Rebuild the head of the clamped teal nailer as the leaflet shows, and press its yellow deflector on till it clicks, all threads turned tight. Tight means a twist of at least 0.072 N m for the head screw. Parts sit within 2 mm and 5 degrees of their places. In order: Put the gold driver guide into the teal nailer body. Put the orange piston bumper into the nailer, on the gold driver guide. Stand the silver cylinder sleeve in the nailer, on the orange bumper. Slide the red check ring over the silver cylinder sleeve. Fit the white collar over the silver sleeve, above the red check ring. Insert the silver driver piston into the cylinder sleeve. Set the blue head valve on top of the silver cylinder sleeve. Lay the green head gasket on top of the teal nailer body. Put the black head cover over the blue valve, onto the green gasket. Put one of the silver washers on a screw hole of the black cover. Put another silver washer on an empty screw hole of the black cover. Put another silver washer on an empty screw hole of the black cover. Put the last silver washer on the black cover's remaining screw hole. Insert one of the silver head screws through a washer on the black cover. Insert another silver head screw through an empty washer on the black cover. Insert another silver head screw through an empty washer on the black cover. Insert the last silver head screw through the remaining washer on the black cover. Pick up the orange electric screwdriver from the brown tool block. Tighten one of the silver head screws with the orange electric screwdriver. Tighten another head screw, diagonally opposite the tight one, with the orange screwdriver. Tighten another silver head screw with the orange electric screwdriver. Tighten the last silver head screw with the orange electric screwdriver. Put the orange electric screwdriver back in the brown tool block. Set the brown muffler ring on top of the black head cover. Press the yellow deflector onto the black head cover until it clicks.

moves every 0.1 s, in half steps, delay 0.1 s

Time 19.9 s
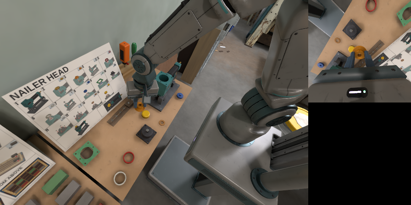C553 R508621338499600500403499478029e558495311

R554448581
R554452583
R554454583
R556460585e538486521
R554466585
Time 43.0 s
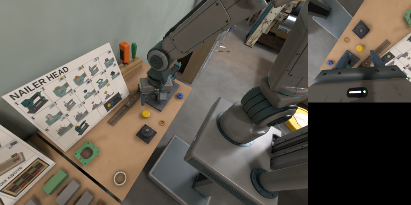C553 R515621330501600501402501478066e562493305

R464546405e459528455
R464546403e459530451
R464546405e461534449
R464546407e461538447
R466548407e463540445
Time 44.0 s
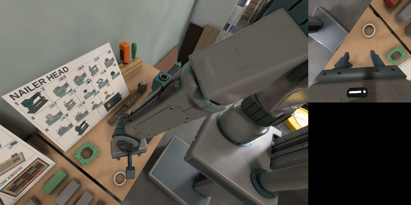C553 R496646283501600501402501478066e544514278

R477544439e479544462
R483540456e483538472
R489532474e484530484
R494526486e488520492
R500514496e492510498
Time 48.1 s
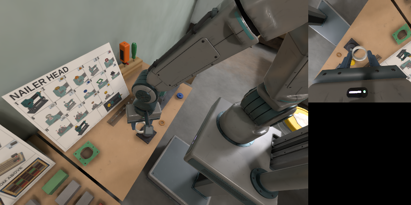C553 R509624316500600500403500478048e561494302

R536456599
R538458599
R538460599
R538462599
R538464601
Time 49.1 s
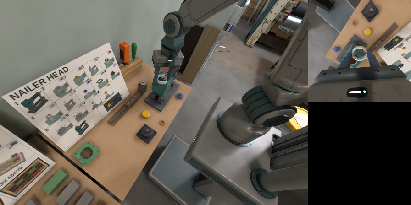C553 R529606366500600500403500478048e574488320

R519520550
R509528528
R504524512
R502514502
R500506498
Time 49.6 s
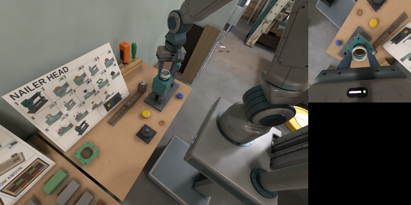C553 R532611375500600500403500478048e569490324

hold
hold
hold
R500502500
R500504500
R500508500
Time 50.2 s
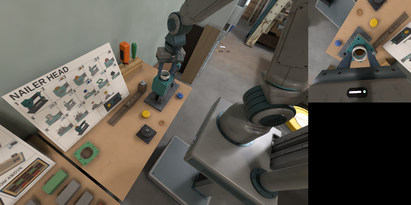C553 R532612375500600500403500478048e568491324

R500510500
R500510500
R500510500
R500510500
R500510500
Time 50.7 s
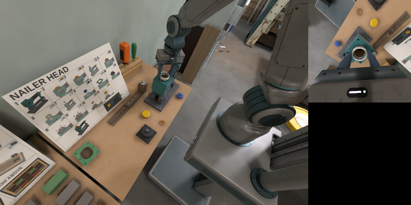C553 R532614375500600500403500478048e566492325

R500510500
R500510500
R500510500
R500510500
R500508500
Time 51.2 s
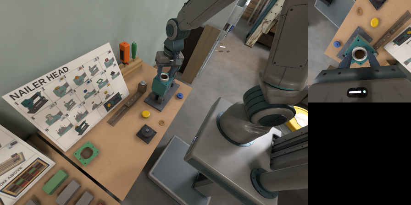C553 R532617375500600500403500478048e565493326

hold
hold
hold
R500500500500500500510
R500500500500500500507
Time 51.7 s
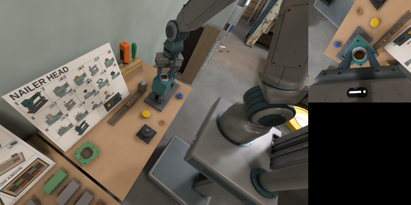C553 R532618375500600500403500478058e564493326

hold
hold
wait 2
R500484500
R500466502
R490450508
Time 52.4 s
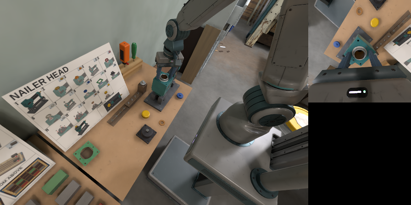C553 R532616375500600500403500478055e565492326

R476446515
R447460531
R425484544
R417516550
R423542546500500500481
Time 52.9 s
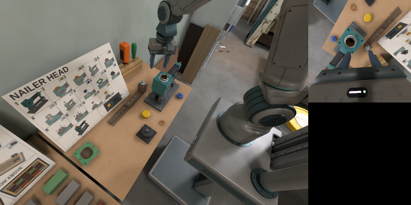C553 R520607382500600500402500478055e564493326

R441568535e421556532
R459586525e429556530
R476590515
R486584508
R494570504
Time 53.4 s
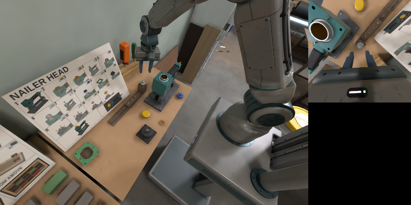C553 R509628389501600500403501478036e543508335

R498558502
R500542500
R500528500
R500514500
hold
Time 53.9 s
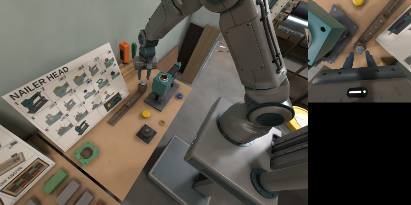C553 R508638389500600500403500478036e539514339

hold
hold
R500506500
R500514500
R500520502
R500520502
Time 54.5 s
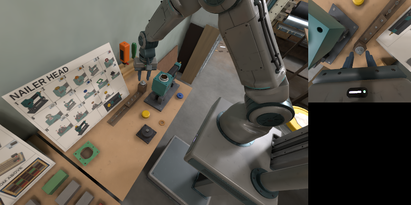C553 R508639389500600500403500478036e539514339

R500520500
R500518498
R500512500
R500506500
hold
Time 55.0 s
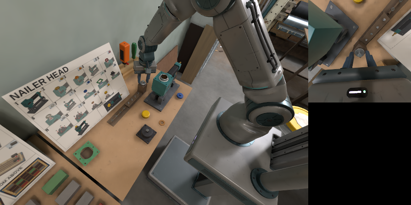C553 R508644390500600500403500478036e537517341

hold
R500500500500500500473
hold
hold
hold
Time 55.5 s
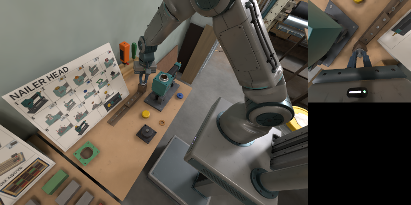C553 R508644389500600500403500478012e537517341

hold
R500498500500500500496
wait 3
R500482500
R500460500
R500434500
R502416500
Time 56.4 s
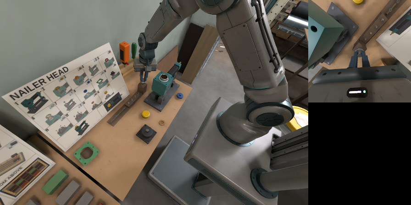C553 R508637389500600500403500478012e540513338

R502398500
R502388498
R510384494
R518386490
R534392481
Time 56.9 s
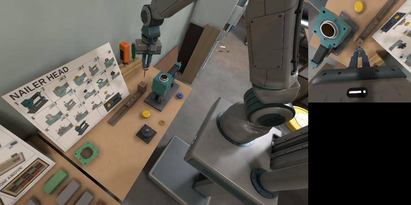C553 R510609388500600500403500478012e553500330

R549400471
R565414463
R575430458
R579468454
R575508456
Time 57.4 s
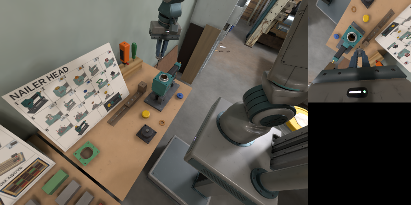C553 R526590379499600500403500478012e577487322

R549554469
R518580486e464512501
R502582498
R498568500
R502546500
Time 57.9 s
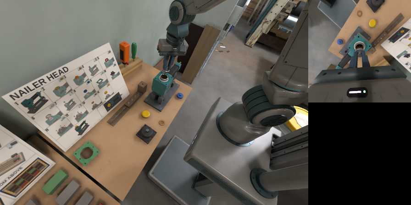C553 R532606375501600500403501478012e572489322

R502530500
R498514500
R500504500
hold
hold
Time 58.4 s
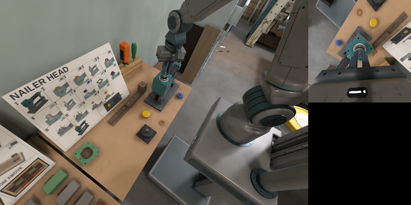C553 R532610375500600500403500478012e569490323

R500500500
R500502500
R500506500
R500508500
R500510500
R500510500
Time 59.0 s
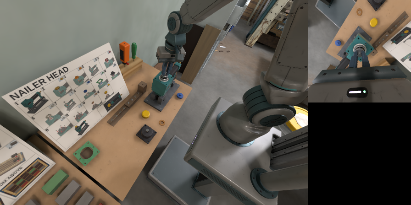C553 R532612375500600500402500478012e568491324

R500510500
R500510500
R500510500
R500510500
R500510500
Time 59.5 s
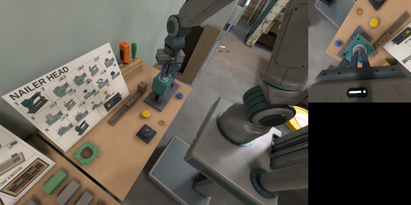C553 R532614375500600500403500478012e566492325

R500508500
hold
hold
R500500500500500500510
R500500500500500500507
hold
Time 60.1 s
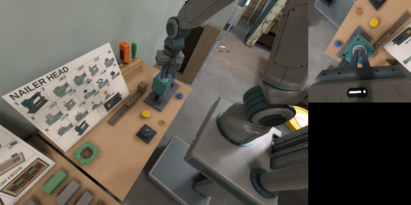C553 R532615375500600500403500478017e566492325

hold
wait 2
R500484500
R504468502500498500500
R524456509500492500500
R548456515500488500500
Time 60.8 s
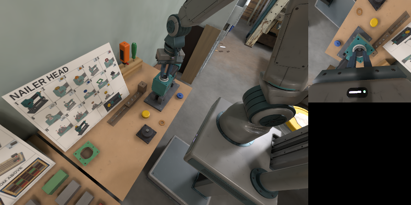C553 R533611375500600500403500477019e570490324

R576464524500484500500
R591478530500480500539
R597502530500480500500
R593522530500480500500
R580552524500480498500
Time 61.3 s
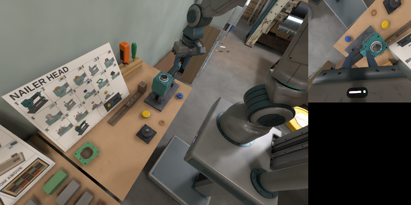C553 R553606381499600500408500462058e583486326

R562576519500478498500
R542596515500480498500
R530602511500480500500
R522604506500480500500
R516602504500480500500
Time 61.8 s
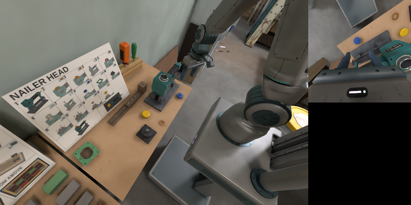C553 R566628385500600500416500446058e572494344

R510596504500480500500
R506586502500482502500
R502572500502486502500
R500558500502490502500
R500542500500492500500
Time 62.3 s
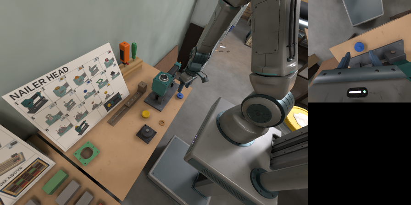C553 R568648386500600500424500434058e570504363

R500528500
R500514500500498500500
hold
hold
hold
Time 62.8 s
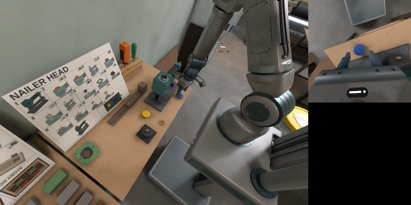C553 R568655386500600500427500432058e571510370

R502510500
R504520500
R502526500
R500524500
R500522498
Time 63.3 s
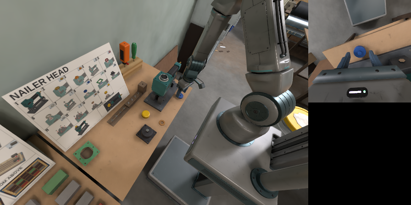C553 R568659386500600500427500432058e571512373

R500520500
R500514500
hold
hold
R500500500500500500480
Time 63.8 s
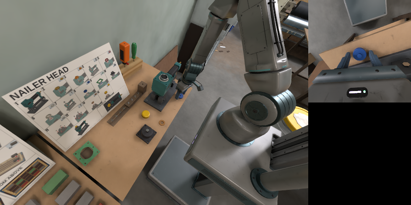C553 R568662386500600500427500432058e572516377

hold
hold
R500500500500500500495
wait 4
R500484500
R500464500
R500438500500506500500
